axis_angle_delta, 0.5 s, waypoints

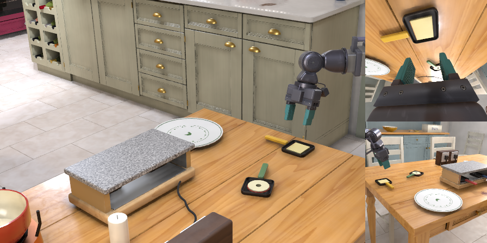R 396 -318 877, 32 1 -95, -1 100 0, 56. Base. Camera 1756 493 1568, -66 -64 -41, -68 73 -4

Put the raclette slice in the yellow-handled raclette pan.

position: 0.0 0.0 0.0; gripper: 9.4
